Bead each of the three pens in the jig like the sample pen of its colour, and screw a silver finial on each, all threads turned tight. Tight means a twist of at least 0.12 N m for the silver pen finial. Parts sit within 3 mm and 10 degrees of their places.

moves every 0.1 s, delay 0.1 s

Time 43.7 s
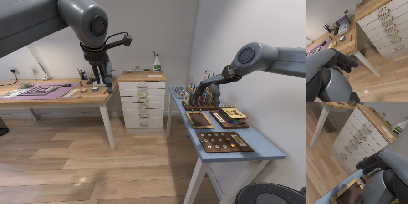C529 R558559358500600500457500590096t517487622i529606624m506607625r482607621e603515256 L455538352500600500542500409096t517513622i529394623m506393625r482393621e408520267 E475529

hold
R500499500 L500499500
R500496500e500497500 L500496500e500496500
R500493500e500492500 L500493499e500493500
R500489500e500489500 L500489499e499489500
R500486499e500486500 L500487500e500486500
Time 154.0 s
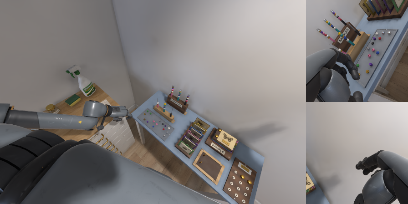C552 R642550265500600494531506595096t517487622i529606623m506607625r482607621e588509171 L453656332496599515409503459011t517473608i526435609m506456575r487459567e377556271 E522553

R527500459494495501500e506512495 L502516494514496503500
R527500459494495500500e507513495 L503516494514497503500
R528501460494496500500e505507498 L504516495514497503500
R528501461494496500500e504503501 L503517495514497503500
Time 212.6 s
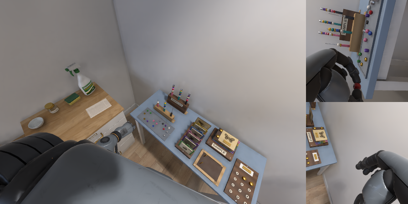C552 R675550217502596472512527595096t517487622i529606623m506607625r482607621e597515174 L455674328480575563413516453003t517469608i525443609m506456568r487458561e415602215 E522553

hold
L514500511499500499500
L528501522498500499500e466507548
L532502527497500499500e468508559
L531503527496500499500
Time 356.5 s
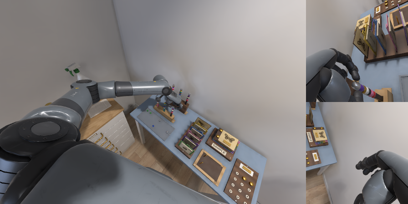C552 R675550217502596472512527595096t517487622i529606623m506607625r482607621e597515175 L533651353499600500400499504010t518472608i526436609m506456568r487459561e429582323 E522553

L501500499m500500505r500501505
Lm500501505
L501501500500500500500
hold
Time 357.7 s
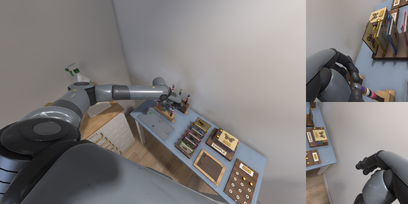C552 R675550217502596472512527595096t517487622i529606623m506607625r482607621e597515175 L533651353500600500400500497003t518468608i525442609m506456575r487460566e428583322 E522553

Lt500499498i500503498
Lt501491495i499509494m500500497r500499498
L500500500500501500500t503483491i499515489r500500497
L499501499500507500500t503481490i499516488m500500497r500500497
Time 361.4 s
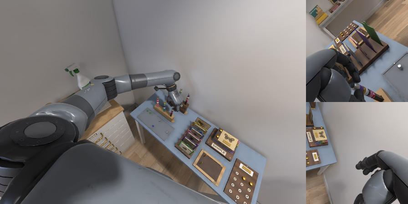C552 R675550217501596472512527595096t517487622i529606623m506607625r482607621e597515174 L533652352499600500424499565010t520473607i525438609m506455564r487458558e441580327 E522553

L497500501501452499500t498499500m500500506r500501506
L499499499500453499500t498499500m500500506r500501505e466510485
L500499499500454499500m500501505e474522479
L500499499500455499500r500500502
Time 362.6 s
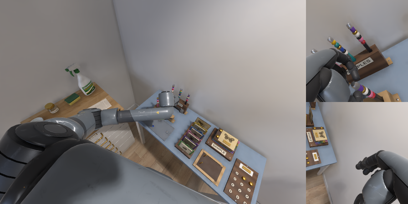C552 R675550217501596472512527595096t517487622i529606623m506607625r482607621e597515175 L532652353500600500449500414010t517472608i526436609m506456575r487460566e431605306 E522553

hold
hold
L501500502
L501500504
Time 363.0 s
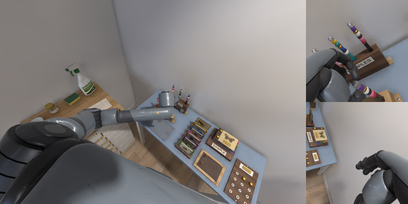C552 R675550217502596472512527595096t517487622i529606623m506607625r482607621e597515174 L532652353500600501448500414010t517472608i526436609m506456575r487460566e432605306 E522553

hold
L500500501
hold
hold
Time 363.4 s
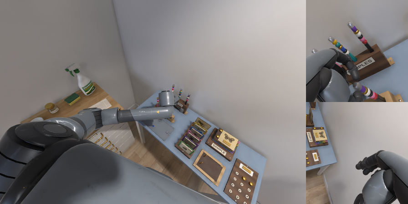C552 R675550217502596472512527595096t517487622i529606623m506607625r482607621e597515174 L532652354500600501448500414010t517472608i526436609m506456575r487460566e432605306 E522553

hold
hold
Lt500495500i500506499
L500500501
Li500505500
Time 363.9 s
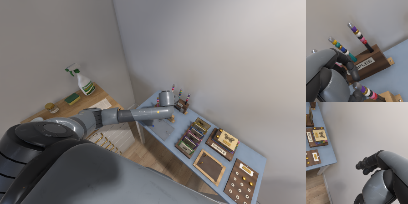C552 R675550217502596472512527595096t517487622i529606623m506607625r482607621e597515174 L532652354500600501448500414004t517468608i525440609m506456575r487460566e432605306 E522553

Li500505500
Lt501500499i500503499
Lt501492495i499509494m500500498r500500498
Lt503484491i499515489m500500497r500500497
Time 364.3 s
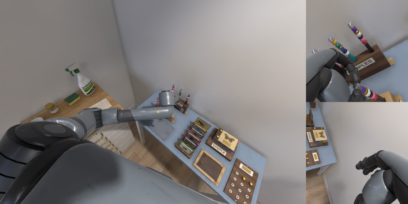C552 R675550217502596472512527595096t517487622i529606623m506607625r482607621e597515175 L532652354500600501448500414002t517468607i525443608m506456574r487460566e432605306 E522553

L500500500499501500500t503482491i499516489m500500497r500500497
L500500498499507500500t503480490i498518488m500500497r500500497
L499500496500513500500m500500497r500500497
L499501496500510500500m500500497r500500497
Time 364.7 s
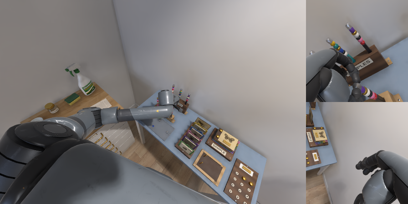C552 R675550217502596472512527595096t517487622i529606623m506607625r482607621e597515174 L532652353500600500440500420000t517467607i525443608m506456570r487459562e430603307 E522553

L499501499500504500500m500500497r500500497
hold
Lm500500497r500499497
L500501500499502501500
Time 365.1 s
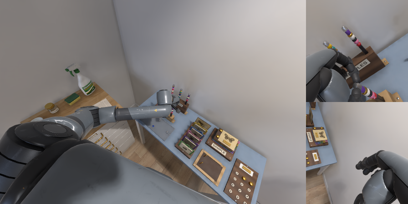C552 R675550217502596472512527595096t517487622i529606623m506607625r482607621e597515175 L532652353500600501438501422000t517467607i525443608m506456566r487459558e429603307 E522553

L500501500499512501500
L500501500500522500500m500499498r500499499
L500501500500527500500
L501500500500526500500
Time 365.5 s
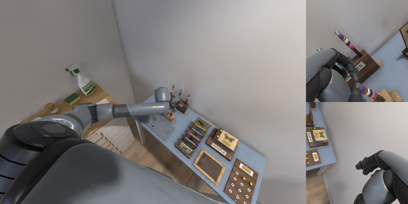C552 R675550217502596472512527595096t517487622i529606623m506607625r482607621e597515175 L532652353500600501419500442001t518467607i525443608m506455564r487458557e427597311 E522553

L501500500499516500500
L500501500499506500500
hold
hold
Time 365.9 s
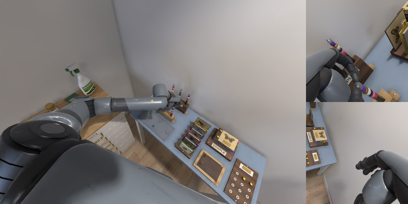C552 R675550217502596472512527595096t517487622i529606623m506607625r482607621e597515174 L532652353500600500411500454001t518467607i525443609m506455564r486458556e426594314 E522553

Lt502485493i499515491
Lt500495498i499506497
Lt500501500i500499500
hold
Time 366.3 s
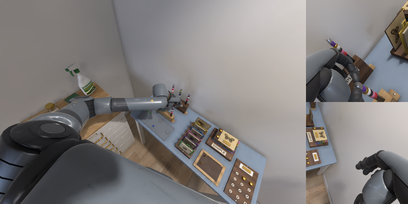C552 R675550217502596472512527595096t517487622i529606623m506607625r482607621e597515174 L532652353500600500411500454002t518468607i525443609m506455564r486458556e426594314 E522553

Lt500502500i500498500
L500500500t500502500i500498500
Lt500506500i501493500m500500502r500501502
Lm500501506r500501505
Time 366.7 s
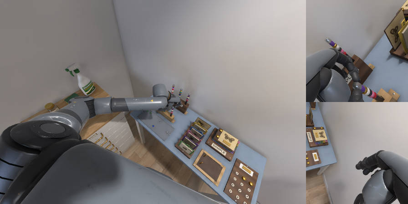C552 R675550217502596472512527595096t517487622i529606623m506607625r482607621e597515174 L532652353500600500411500454008t518471607i525439609m506455564r487458557e426594314 E522553

Lt499502500m500502507r500502506
Li500499500m500501507r500501506
Lm500500505r500501505
L499499500
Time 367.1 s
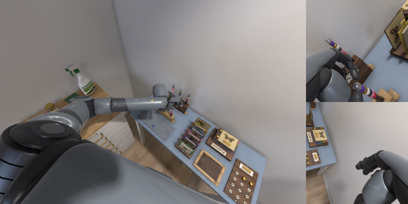C552 R675550217502596472512527595096t517487622i529606623m506607625r482607621e597515175 L532652353500600500411500454011t517473607i526434609m506457573r487460565e426594314 E522553

L498499499m500499502r500500502
hold
hold
hold
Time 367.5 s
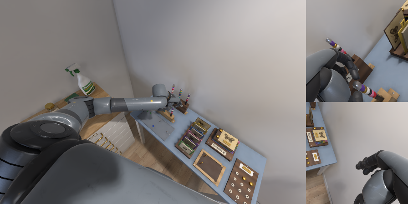C552 R675550217502596472512527595096t517487622i529606623m506607625r482607621e597515175 L532652353500600500411500454011t517473607i526434609m506456575r487460566e425594313 E522553

L500493500
L500486500
L500482500
L498483497
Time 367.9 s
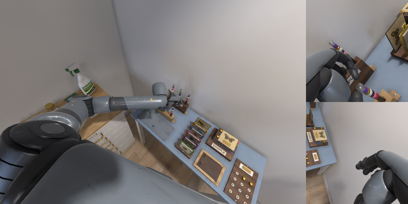C552 R675550217502596472512527595096t517487622i529606623m506607625r482607621e597515174 L532647353500600500411500454011t517473607i526434609m506456575r487460566e424592314 E522553

L493490480e488496498
L489499462
L486510453
L486519453
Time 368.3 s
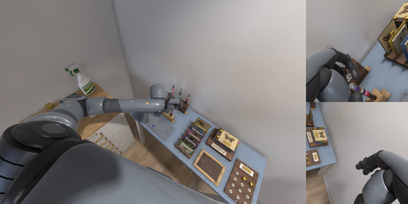C552 R675550217501596472512527595096t517487622i529606623m506607625r482607621e597515174 L528645339500600500411500454011t517473607i526434609m506456575r487460566e418593310 E522553

L488532459
L491542469
L495550482
L498553492
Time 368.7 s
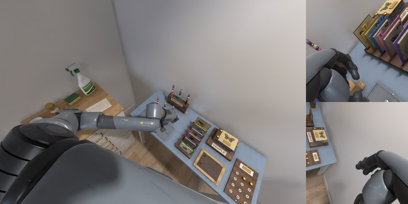C552 R675550217502596472512527595096t517487622i529606623m506607625r482607621e597515175 L524662326500600500411500454011t517473607i526434609m506456575r487460566e414601299 E522553

L499554498
L499551499
L500531499
L500510500
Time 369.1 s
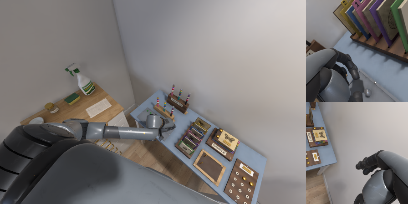C552 R675550217502596472512527595096t517487622i529606623m506607625r482607621e597515175 L524682325500600500411500454011t517473607i526434609m506456575r487460566e419608294 E522553

Le500498502
hold
hold
hold
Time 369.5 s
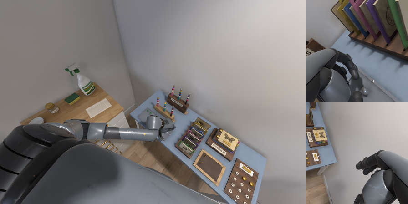C552 R675550217502596472512527595096t517487622i529606623m506607625r482607621e597515174 L524683325500600500411500454011t517473607i526434609m506456575r487460566e419608294 E522553

Le502510485
Le505519470
Le509522462
Le512521461
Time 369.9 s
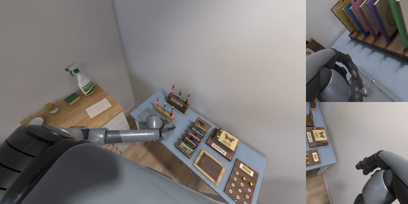C552 R675550217502596472512527595096t517487622i529606623m506607625r482607621e597515174 L524682325500600500411500454011t517473607i526434609m506456575r487460566e420614284 E522553

Le516519460
Le520517459
Le524515459
Le528513460
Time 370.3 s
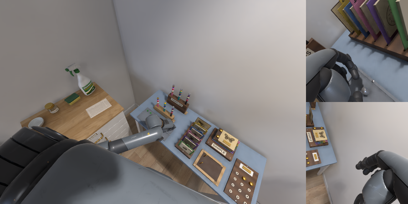C552 R675550217502596472512527595096t517487622i529606623m506607625r482607621e597515174 L524682325500600500411500454011t517473607i526434609m506456575r487460566e429621266 E522553

Le532509461
Le526505471
hold
hold
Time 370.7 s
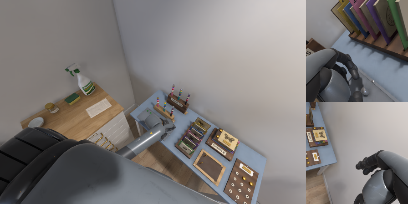C552 R675550217502596472512527595096t517487622i529606623m506607625r482607621e597515175 L524682325500600500411500454011t517473607i526434609m506456575r487460566e438624255 E522553

hold
L500506500500500501500
L500512500e497500507
L500515500e493499511
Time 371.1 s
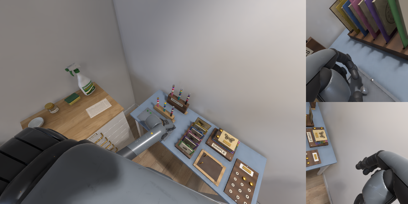C552 R675550217502596472512527595096t517487622i529606623m506607625r482607621e597515175 L524685325499600500411499454011t517473607i526434609m506456575r487460566e438624256 E522553

L500515500e495499508
L500512500
L500508500
hold
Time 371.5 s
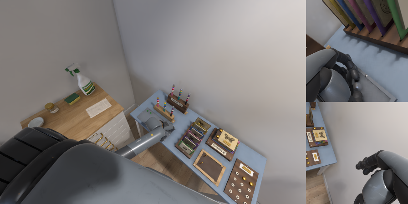C552 R675550217502596472512527595096t517487622i529606623m506607625r482607621e597515174 L524690325499600500411500454011t517473607i526435609m506456575r487460566e437624258 E522553

hold
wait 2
L499501500t500498501i500502501
Lt500496501i499504501
Lt500496500i499505500
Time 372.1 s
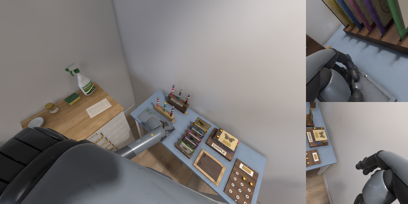C552 R675550217502596472512527595096t517487622i529606623m506607625r482607621e597515175 L524690325500600500411500454008t517471608i525437609m506456575r487460566e437624258 E522553

L499502500t500497500i499505500
Li499505500
Lt500498500i499505500
Lt500502500i500501500
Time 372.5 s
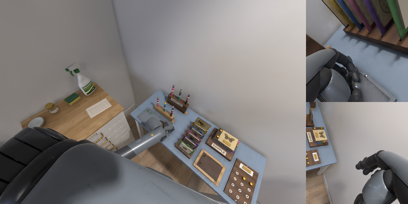C552 R675550217502596472512527595096t517487622i529606623m506607625r482607621e597515175 L524690325500600500411500454003t517468608i525443609m506456575r487460566e437624258 E522553

Lt501500499i500501499m500500499r500500499
L499501500t501498498i500502498m500500497r500500497
L499497500t501496499i500503499
L499489500500502500500m500500497r500500497
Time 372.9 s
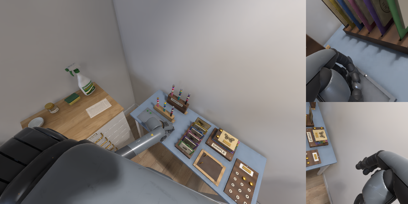C552 R675550217502596472512527595096t517487622i529606623m506607625r482607621e597515174 L524690325499600500411499454003t518468606i525443608m506456572r487460564e437624258 E522553

L500473500500504500500t500497500i500503499m500500497r500500497
L501458501500505500500i500504499m500500497r500500497
L500452504500506500500t500497499m500500497r500500497
L499453508500507500500t501496499m500500497r500499498
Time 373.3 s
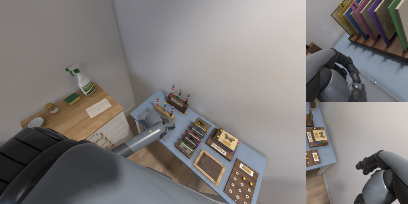C552 R675550217502596472512527595096t517487622i529606623m506607625r482607621e597515175 L524674326500600501408500460002t517468607i525444609m506456568r487460560e433623261 E522553

L499456516500507500500
L499459524499506500500i500504498m500500498r500499499
L498464531499506500500
L497469536500506500500
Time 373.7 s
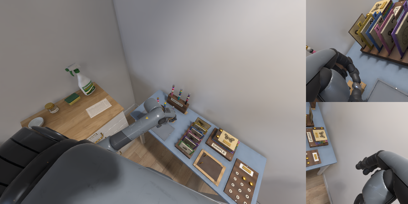C552 R675550217502596472512527595096t517487622i529606623m506607625r482607621e597515175 L523656335500600500405500469002t517468607i525444609m506456566r487459559e432621274 E522553

L496471539500506500500e508491536
L496473539500507500500
L497473539500507500500
L496477540500506500500
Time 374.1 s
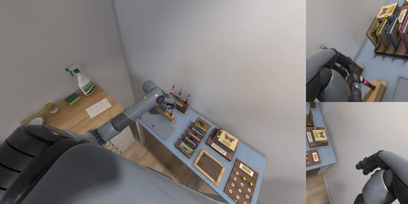C552 R675550217502596472512527595096t517487622i529606623m506607625r482607621e597515175 L522644352499600501402500479001t517468607i525444609m506456566r487459559e435616290 E522553

L496494537500506500500
L497510531500505500500
L498511518500503500500
hold
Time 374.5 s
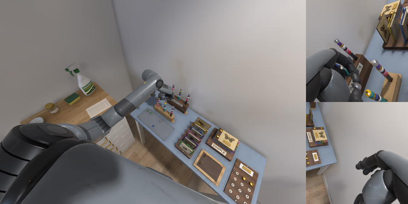C552 R675550217502596472512527595096t517487622i529606623m506607625r482607621e597515174 L520645365499600500401499487001t517468607i525444609m506456566r487459559e438611299 E522553

L500500500
hold
L499501499
L498507496
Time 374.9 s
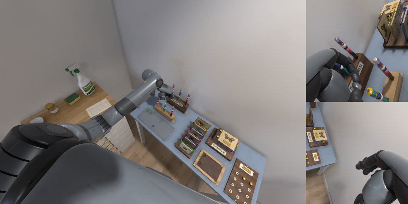C552 R675550217502596472512527595096t517487622i529606623m506607625r482607621e597515175 L520645365500600500401500487001t517468607i525444609m506456566r487459559e438611300 E522553

L496513494
L498511496
L501507500
L503505502
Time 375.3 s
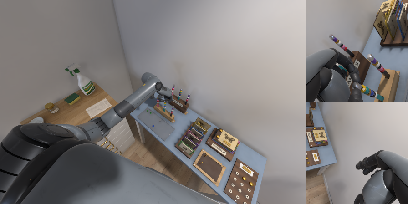C552 R675550217502596472512527595096t517487622i529606623m506607625r482607621e597515175 L520649364500600500401500487001t517468607i525444609m506456566r487459559e438612298 E522553

L503505502
L502505501
L500505500
hold
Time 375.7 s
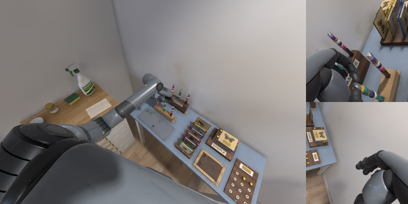C552 R675550217502596472512527595096t517487622i529606623m506607625r482607621e597515174 L520652364499600500401499487001t517468607i525444609m506456566r487459559e438612297 E522553

hold
hold
hold
L502500500500508500500t501496499i499505497r500499499
L503501499500518500500t502493498i500507496m500500499
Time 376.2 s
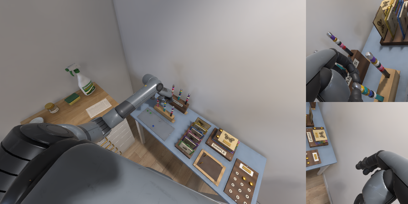C552 R675550217502596472512527595096t517487622i529606623m506607625r482607621e597515175 L521652364500600500401500488001t517468607i525444609m506456566r487459559e438612299 E522553

L502501499500532500500r500499499
L501501499500543501500t502492498i500508496m500499498e518478531
L502501499500548500500r500500499
L502500498499550500500
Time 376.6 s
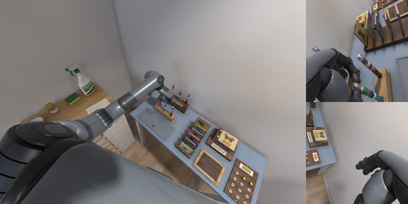C552 R675550217502596472512527595096t517487622i529606623m506607625r482607621e597515175 L522652363499600501408499539001t517467608i525445608m506455564r486457557e445603311 E522553

L501500498499550500500
L500500498500547500500
L500500499500529500500
L500499500500510501500
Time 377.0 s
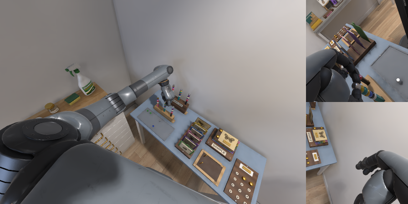C552 R675550217502596472512527595096t517487622i529606623m506607625r482607621e597515174 L522652362501600501454500589001t517467608i525445608m506455563r486458557e458592320 E522553

hold
L499500500
hold
hold
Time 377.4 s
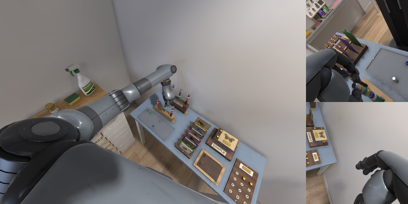C552 R675550217502596472512527595096t517487622i529606623m506607625r482607621e597515174 L522652362500600500458500591001t517467608i525445609m506455563r486458557e459592320 E522553

hold
L500500500500499500500t501496498i500504498
Lt501500500i500501500
L500500502500498500500t500501500i500499500
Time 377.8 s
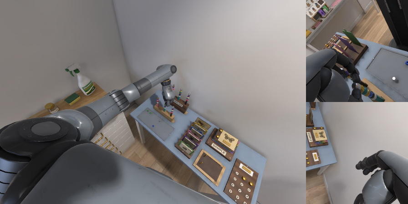C552 R675550217502596472512527595096t517487622i529606623m506607625r482607621e597515174 L522652362500600500457500590002t516468608i525445609m506455563r486458557e459592320 E522553

L500500503500493500500t500501500i500498500
L500501503500475500500t500502500i500498500
L499501502500457500500t500503500i500497500
L498499501500448499500t501505500i501493500m500501504r500501504
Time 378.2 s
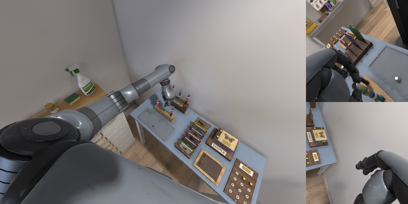C552 R675550217501596472512527595096t517487622i529606623m506607625r482607621e597515174 L522652363499600500435499576005t516470608i525442609m506455563r486458557e451598316 E522553

L497498501501447499500t501503500m500502507r500501505
L497499500501447500500t501500500m500502507r500501505
L499500499500446499500m500500506r500501505e480530459
L499500499500446499500m500499504r500501505
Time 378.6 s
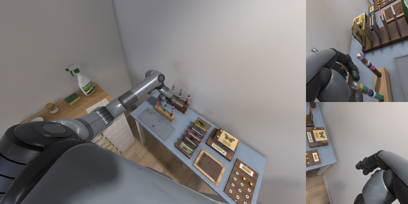C552 R675550217502596472512527595096t517487622i529606623m506607625r482607621e598515175 L521652364499600500400499507010t517472608i526436609m506457571r487459562e439611301 E522553

L499499499501447499500m500499503e504526456
L499499499501447500500
L499500498501446500500m500500501
L500500498501446500500e521511476
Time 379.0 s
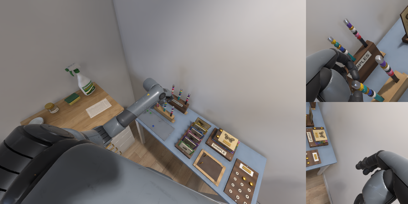C552 R675550217502596472512527595096t517487622i529606623m506607625r482607621e597515175 L520651364500600499425499433010t517472608i526435609m506456574r487460566e444620283 E522553

L501500498500446501500e511501498
L501500498500447501500e510495514
L500500499501447501500e516492522
L500500499501446501500e522488529
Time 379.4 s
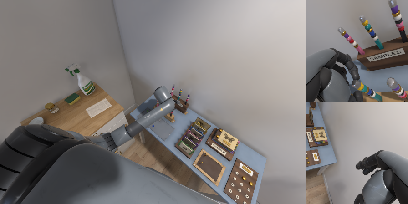C552 R675550217502596472512527595096t517487622i529606623m506607625r482607621e597515175 L520651363500600499496499400010t517472608i526435609m506456575r487460566e449619286 E522553

L500499500501449501500e531488524
L500498500500469501500
L501499499500489501500
hold
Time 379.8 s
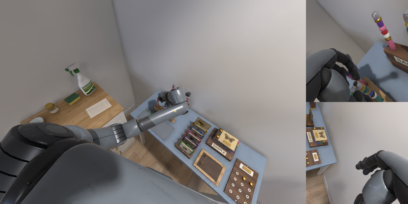C552 R675550217502596472512527595096t517487622i529606623m506607625r482607621e597515174 L520651363500600499552500414010t517472608i526435609m506456575r487460566e458616292 E522553

hold
L499500500
hold
L500500501t500495500i500505500
